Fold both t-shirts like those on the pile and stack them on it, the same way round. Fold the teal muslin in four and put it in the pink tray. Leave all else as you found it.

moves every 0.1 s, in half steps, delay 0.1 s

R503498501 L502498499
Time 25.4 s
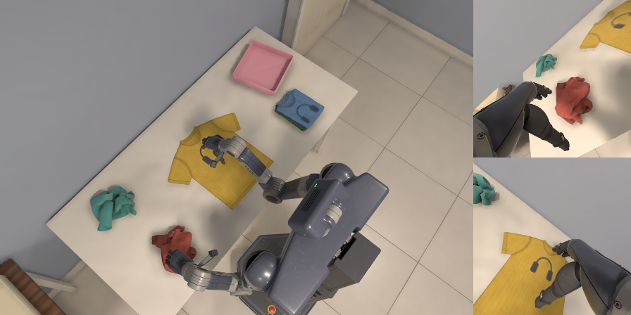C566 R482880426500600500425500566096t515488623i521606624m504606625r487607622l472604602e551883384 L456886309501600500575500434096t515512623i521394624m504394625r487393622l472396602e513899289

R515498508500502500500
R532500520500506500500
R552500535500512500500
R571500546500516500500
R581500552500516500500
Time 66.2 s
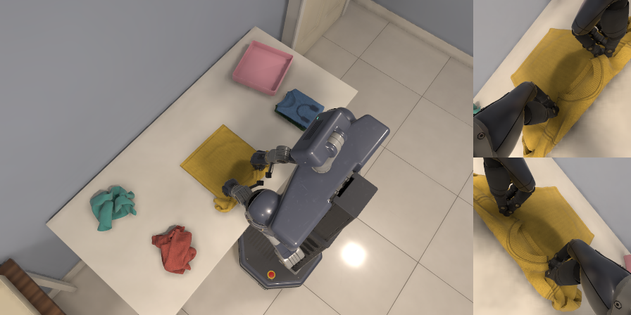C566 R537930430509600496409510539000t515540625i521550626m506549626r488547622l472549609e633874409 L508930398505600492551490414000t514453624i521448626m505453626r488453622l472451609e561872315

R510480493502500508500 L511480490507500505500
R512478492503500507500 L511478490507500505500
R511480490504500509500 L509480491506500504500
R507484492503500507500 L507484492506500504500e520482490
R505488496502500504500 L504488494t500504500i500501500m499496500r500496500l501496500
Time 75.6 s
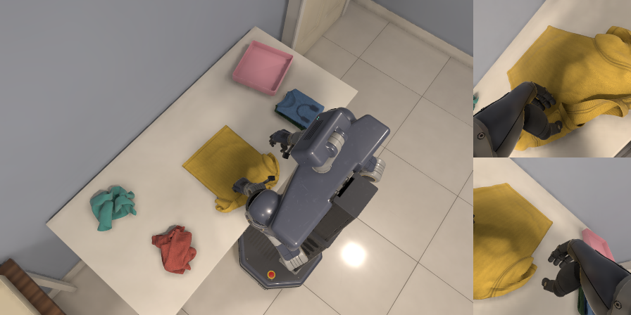C566 R559905447500600500425500566036t515521624i521572626m504573625r488573622l472575609e651860401 L521931400508599489559486420036t515479624i521428626m504428625r488427622l472425609e563870313

hold
L501500497t500495500i500506500m500505500r500505500l500505500
hold
L501500497i500506500m500505500r500505500l500505500
L501500497t500497500i500506500m500505500r500505500l500505500
L501500497501500502500t500497500i500506500m500505500r500505500l500505500
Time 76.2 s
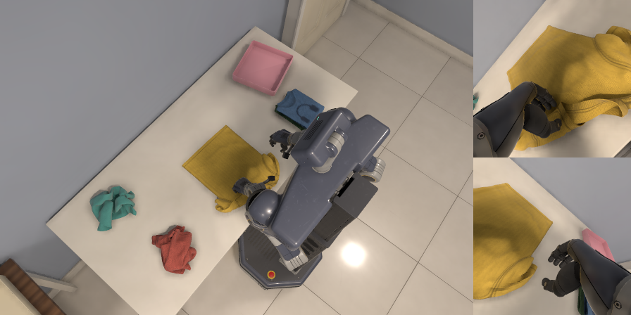C566 R559905447500600500425500566036t515521624i521572626m504573625r488573622l472575609e651860401 L521931399508599489559486420026t515475624i521434626m504433625r488432622l472430609e563870313

L501498497t500497500i500506500m500505500r500505500l500505500
Lt500496500i500506500m500505500r500505500l500506500
L504500498t500496500i500506500m500505500r500505500l500506500
Lt500496500i500507499m500505500r500505500l501506500
L503500496502500499500t500496500i500507499m500505500r500505500l501506500
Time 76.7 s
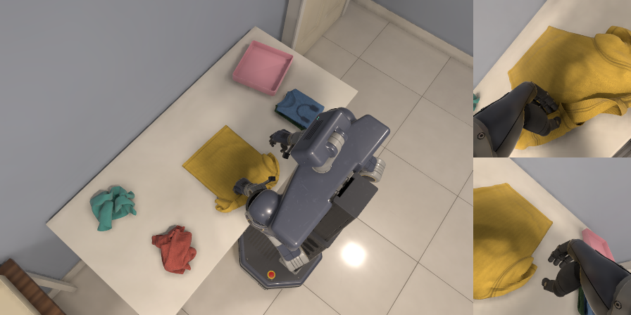C566 R559905447500600500425500566036t515521624i521572626m504573625r488573622l472575609e651860401 L521931399507599489559487420013t515470624i521443626m504441625r488440622l472438609e564869312

Lt500496500i500506500m500505500r500505500l500506500
L501500497t500496500i500504500m500505500r500506500l500506500
L501500497501500502500t500496500i500504499m500505500r500506500l500506500
Lt500495500m500506500r500506500l500505500
L502500499t500494500m500505500
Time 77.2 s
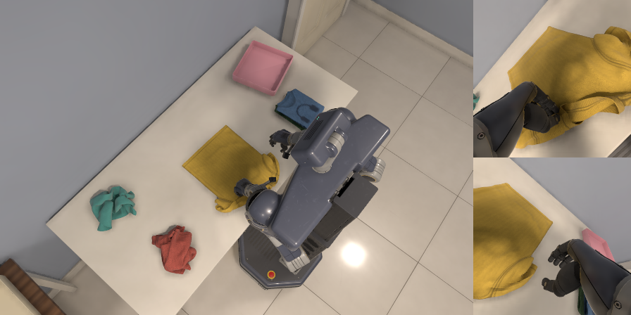C566 R559905447500600500425500566036t515521624i521572626m504573625r488573622l472575609e651860401 L522931398507599490559488420001t515465625i521450625m504448626r487449622l472448610e565869312

Lt500493499
Lt500491498i499504499m500503499
Lt502478492i499512496m501507496r500501500
Lt504466484i498519492m501511494
Lt505462481i497521490m501511494
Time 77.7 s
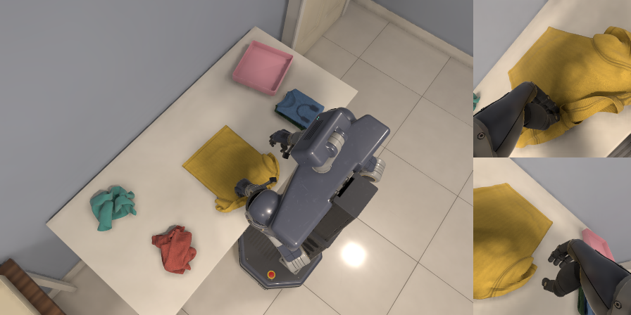C566 R559905447500600500425500566036t515521624i521572626m504573625r488573622l472575609e651860401 L522931398507599490559488420000t515463625i522450626m504452626r487453622l472451610e565869311

hold
hold
hold
L501492497503500501500
L502482495504500503500
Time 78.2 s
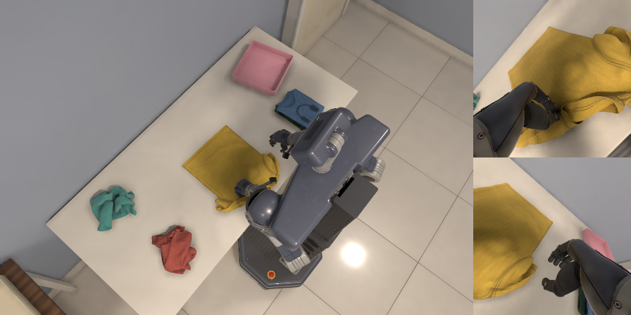C566 R559905447500600500425500566036t515521624i521572626m504573625r488573622l472575609e651860401 L522931398507599490559488420000t515463625i522451625m508452626r487453622l472451610e565869311

L503474492504500505500
L506470488507500505500t504462481
L510476480510500506500
L516486472511500510500
L518494469511500510500
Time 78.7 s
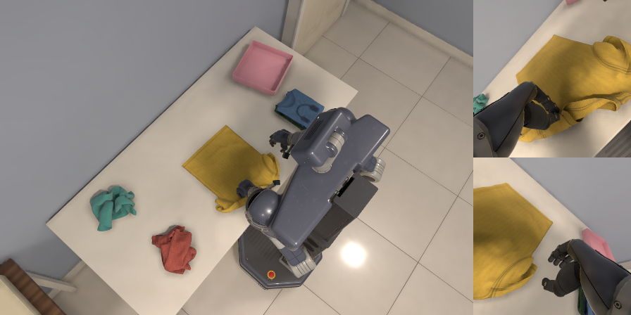C566 R559905447500600500425500566036t515521624i521572626m504573625r488573622l472575609e651860401 L524924395502600497560497420000t515463625i522451625m508452626r487453622l472451610e569863306

L520500468511500508500
L519506471510500506500
L517512472510500506500
L516520474
L515526480504500503500
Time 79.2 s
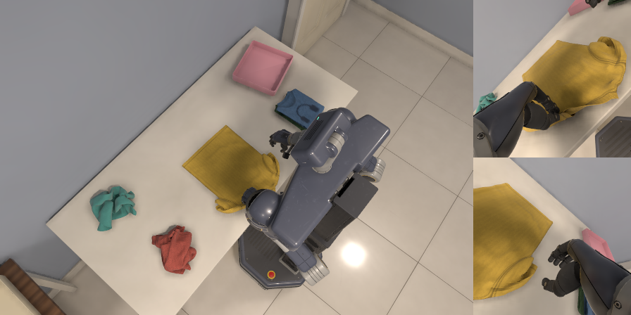C566 R559905447500600500425500566036t515521624i521572626m504573625r488573622l472575609e651860401 L529925387495600507559509420000t515463625i522451625m508452626r487453622l472451610e577849298

L509522487
L506516490
hold
hold
hold
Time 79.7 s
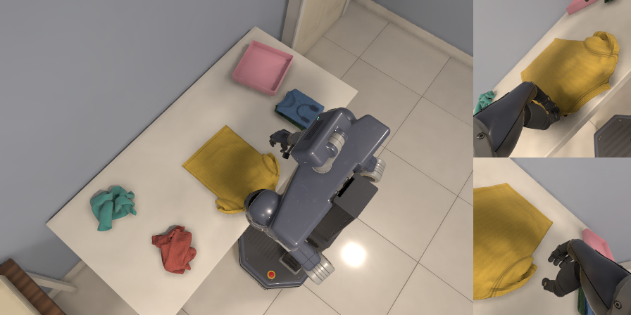C566 R559905447500600500425500566036t515521624i521572626m504573625r488573622l472575609e651860401 L531930384494600508559510420000t515463625i522451625m508452626r487453622l472451610e581845298

hold
L500504500497500499500t504466483i497517492m497510494r500498500l500499500
L500506500494500496500t502482492i499504498m496500497r500493500l499494500
L501506497492500493500t500501498i499490500m496488499r499481502l501488500
L503502496492500493500t500509500i499486500m499487500r500487500l500484500
L505500496492500493500t500512501i499486500m499486500l500489500
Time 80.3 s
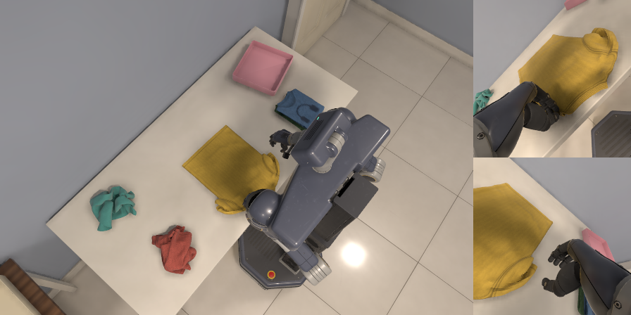C566 R559905447500600500425500566036t515521624i521572626m504573625r488573622l472575609e651860401 L531931384497600503559504420001t515461623i521445625m504444625r487441623l472442610e579848298

L508500494492500493500t500509501i500491500m499493500r501496499l500493500
L509500491493500495500t500503500i500498500
L506500490493500495500
L504500494494500496500
hold
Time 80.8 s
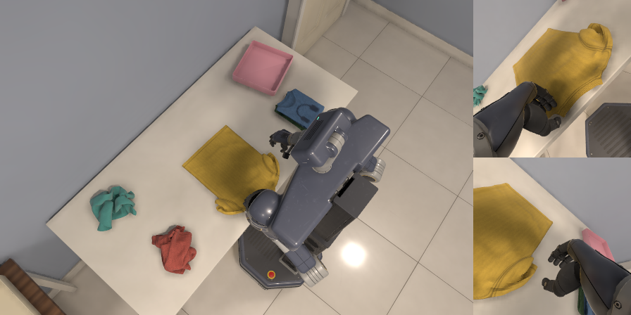C566 R559905447500600500425500566036t515521624i521572626m504573625r488573622l472575609e651860401 L533931382503600496559495420022t515471624i521435626m504435625r488434622l472433610e576849296

hold
L496484497t500504500i500496500m500497500r500496500l500496500
L493464495499500498500t500507500i500492500m500493500r500493500l500492500
L481450489i500493500
L470444484500498500500t500504500
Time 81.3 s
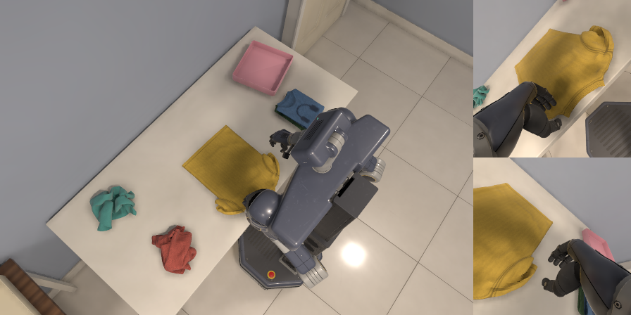C566 R559905447500600500425500566036t515521624i521572626m504573625r488573622l472575609e651860401 L532926381504600495559494420031t515476624i521430626m504430625r488429622l472427610e576848295

L457448481501498502500
L448456481
L440462482504498503500
L435468485
L433474486501498502500
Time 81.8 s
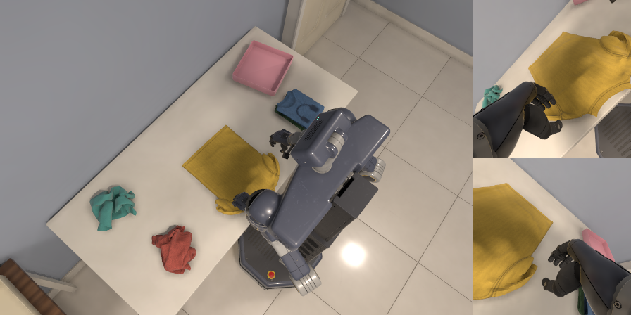C566 R559905447500600500425500566036t515521624i521572626m504573625r488573622l472575609e651860401 L518913376502600497561496421036t515479624i521427626m504428625r488427622l472425610e569848289

L433478486501498502500
L431484487502500504500
L429488487502500504500
L429492486501498502500
L431494487503498501500
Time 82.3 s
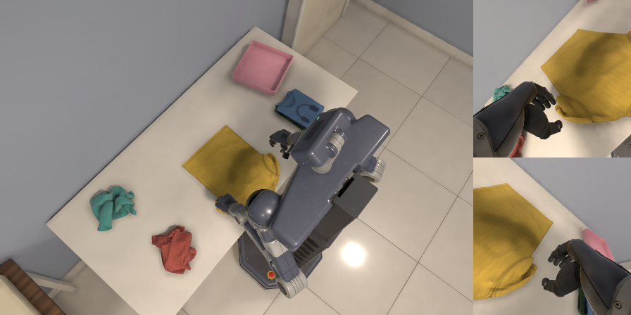C566 R559905447500600500425500566036t515521624i521572626m504573625r488573622l472575609e651860401 L499908373500600499562499421036t515479624i521427626m504428625r488427622l472425610e558855287

L446496490
L465498492
L482498495
L495500498
hold
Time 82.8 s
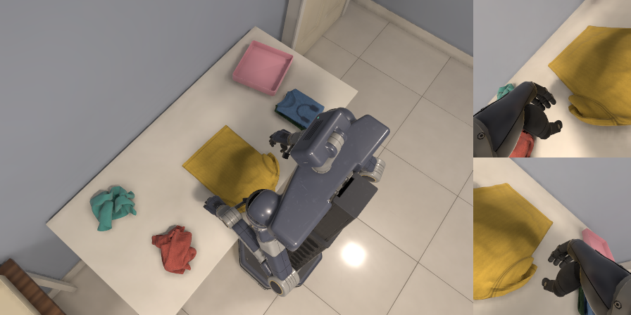C566 R559905447500600500425500566036t515521624i521572626m504573625r488573622l472575609e651860401 L488907371500600500562500422036t515479624i521427626m504428625r488427622l472425610e551860289

hold
R495514504500494500500t500503500i500497500m500496500r500496500l500497500 L501510506t500497500i500504500m500503500r500503499l500503500
R490530507500488500500t500507499i500496499m500498499 L499524512500504500500t500492499i500504499m501502499l500504500
R486544509500482500500t500503500i500497500m500497500e500508531 L500536518498506501500t500497500i500503500m500503500l500502500
R485554510500478500500t501508498i500496499l500499500e499510538 L499546521498508501500t500493499i500504499m500502500l500501500
R486560509499476498500t500499500i500500501e497510539 L500552518499508498500t500502500i500500501m500501500
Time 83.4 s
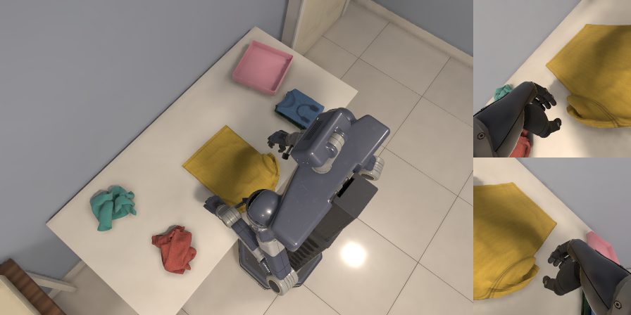C566 R557911449500600500419500559029t515526624i521569625m504570625r488569622l472572609e650861405 L488912373500600499560499420028t515473624i521431625m504430625r488430621l472428610e550862291

R490562507499478498500t500498501i500501500e498506537 L502554514499508498500i500499500
R494562501500484500500e497504526 L503558510500506500500
R499560498500492500500 L503558505
R500546496500496500500 L503546501
R498530496 L502530499
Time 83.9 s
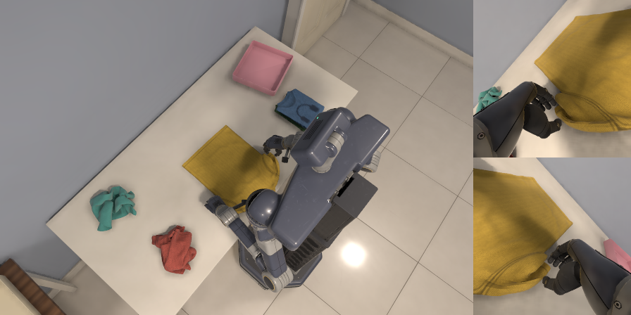C566 R554928450502600499411502545029t515525625i521569625m504569625r488569622l472572609e649864413 L489928377501600498555498417029t515475624i521431625m504431625r488430621l472428610e546865293

R499516498 L502516499r500502500l501503500
Lt500496500i500502500m500501500r500506500l501506500
Lt501491498i500505499
Lt501490498i500505499m500502500
Lt500495499m500502500r500502500l500502500
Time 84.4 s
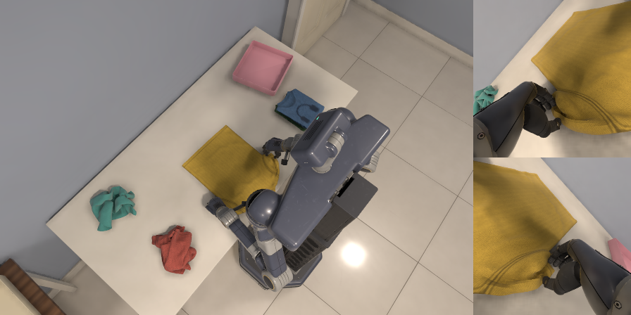C566 R554932449502600499410502544029t515525625i521569625m504569625r488569622l472572609e648864413 L489932377501600498555498417024t515471624i521433625m504432625r488435621l473433610e546866294

Lt500501501
Rt500500499 Li500500501r500502500l500502500
Lt500503501m500501500l500502500
Rt500505500i500496500m500495500r500495500l500495500 Lt500498500i500502500m500502500r500502500l500502500
Rt500503500 Lt501486496i500508498m500505499r500502500l500502500
Rt500503500i500496500m500495500r500495500l500495500 Lt502474490i499514495m500508497
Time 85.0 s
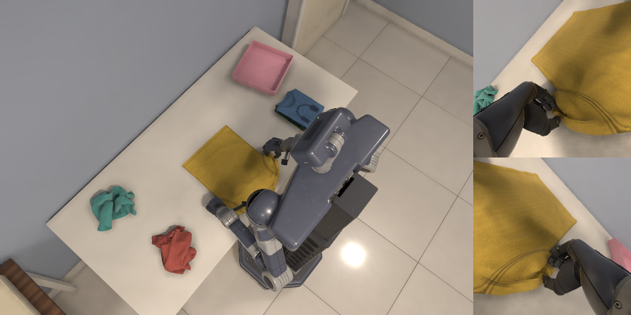C566 R554932450502600499410502544025t515527624i521567625m504566625r488566622l472569609e648864413 L489932377501600498556498417016t516467623i521437625m504435625r488439621l473437610e546866294

Rt500504500i500496500m500495500r500495500l500494500 Lt503472487i499515494m500509497r500502500l500502500
Ri500496500m500495500r500495500l500494500 Lt502480490i499512495m500507498r500503500l500503500
Ri500496500m500495500r500495500l500494500
Rt500504500i500495500m500495500r500495500l500494500 Lt503481491i500515495m501505499r500503500l500502500
Rt500504500i500495500m500495500r500495500l500494500 Lt503481490m501506498l500502500
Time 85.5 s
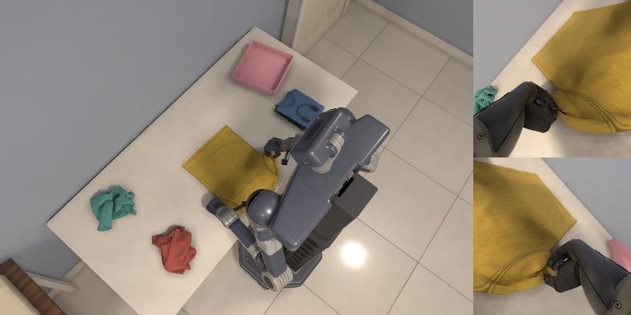C566 R554932450502600499410502544014t515531624i521561625m504559625r488559622l472560609e648864413 L489932377501600498556498417000t516455620i520441624m504442623r488442621l473441610e546866294

Rt500505500i500495500m500495500r500495500l501494500 Lt503480490i500517494m500507498r500502500l500502500
Rt500505500i500495500m500494500r500495500l501494500 Lr500502500l500503500
Rt499505500i500495500m500494500r500495500l500494500 Lt502479489m500507498r500502500
Rt499505500i500494500m500494500r500494500 Lt503480490i498518493r500503500l500502500
Rt500506499i500494499m500495499 Li497519493m501504499l500502500
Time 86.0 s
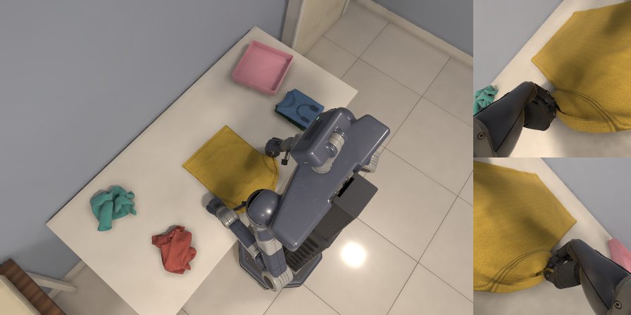C566 R554932449502600499410502544001t515537625i521554626m504551626r487551622l472551610e648864413 L489932377501600498556498417000t515450619i523442625m504448622r488446621l472444610e546866294

Rt500508499i500493498
Rt500511497m500495498 Lt504482490i497519492m500505498r500502500l500502500
Rt502525491i498487495m501492496 Lt505481490i499520492
Rt504536482i497480491m501488493
Rt505539480i498478490m502487493 Lm501506498
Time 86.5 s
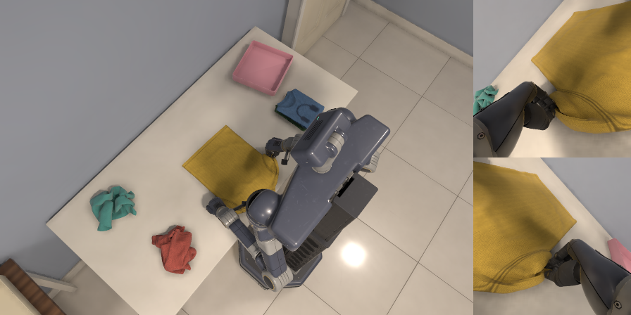C566 R554932449502600499410502544000t515538626i521552626m504550627r488547622l472549610e648864413 L489932377501600499556498417000t512450619i518442626m503448623r488449621l472447610e546866294

Lt506480489i502521491r500501500l500501500
Li502522491
Lm501506497l500501500
Ri498478489 Lt505479489m501506497r500501500
Lm501507497l500501500
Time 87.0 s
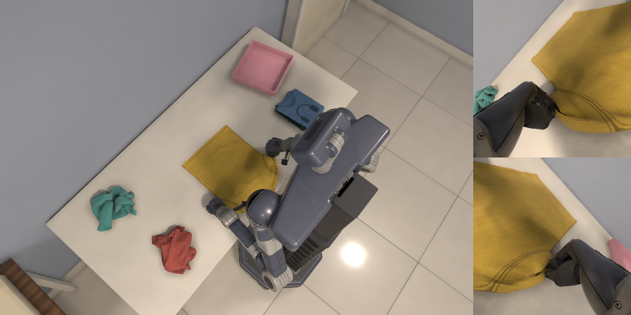C566 R554932449502600499410502544000t516539625i521552626m502547626r488547622l472549610e648864413 L489932377501600499555498417000t512450620i517442626m503448624r488450621l472448610e546866293

hold
Lt507479488
Li502523490r500501500
hold
Ll501501500
Lt505479488
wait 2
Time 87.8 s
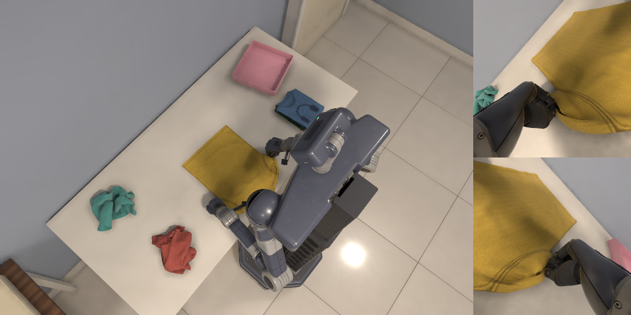C566 R554932450502600499410502544000t516539625i522552626m502547625r488547622l472549610e649864413 L489932377501600499556498417000t515449620i522443626m504449624r488451621l473450610e546866293

R503492501501506502500 L498492496500496500500
R505484502501512502500 L497484495500490500500
R510476502501518502500 L497474493501482502500
R512470503501522502500 L497470488501476502500
R516476506501526502500 L495476485503472501500
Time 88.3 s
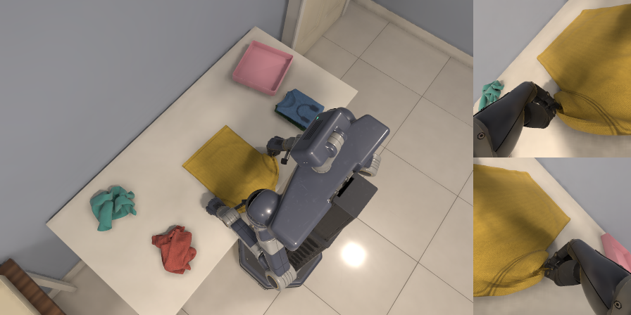C566 R556928450501600500415501553000t516540625i522552626m502547625r488547622l472549610e649863408 L488928375500600499564499423000t515449620i522443626m504449624r488451621l473450610e550865294

R518488505500530500500 L493488486503470501500
R516496506500532500500 L493496486501468502500
R517500507500532500500 L493500486500468500500
R518504509500532500500 L492502484500468500500
R518504509500532500500 L492504484500468500500
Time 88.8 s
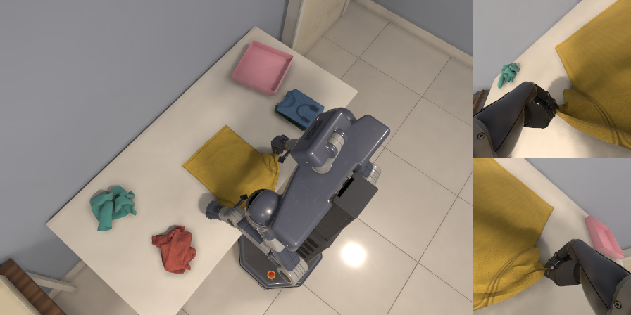C566 R560926452500600500434500576000t516540625i522552626m502547625r488547622l472549610e646862395 L486926371500600500583500445000t515449620i522443626m504449624r488451621l473450610e561864300

R517506507500530500500 L492506484500470500500
R517508507500530500500 L492508484500470500500e520504528
R518512509500530500500 L491510482500470500500e518504527
R518514509500530500500 L491514482500470500500e517504530
R515514508500522500500 L493516486500478500500
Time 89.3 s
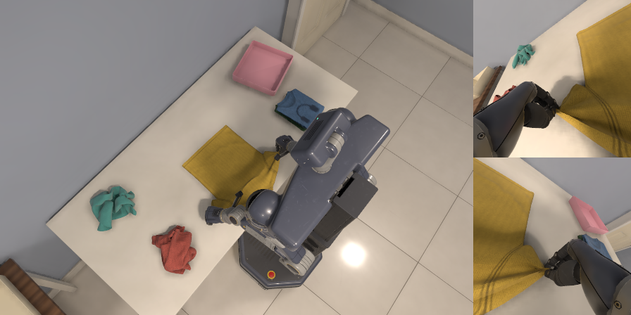C566 R565928454500600500459500591000t516540625i522552626m502547625r488547622l472549610e639863384 L484928367500600500596500472000t515449620i523443626m504449624r488451621l473450610e568865308

R512512506500512500500 L496514491500488500500
R505508502500506500500 L497506495498494501500
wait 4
Ri496478490 Li497521491
Rt502526488i497486494m502497497r500504500l499505500 L501500502t503490494i498514494m501502498r499495501l499495500
R500500500t500504496i498503499m501510499r499512501l499512501 L501502502t501510502i498500498m500492500r499489501l499491500
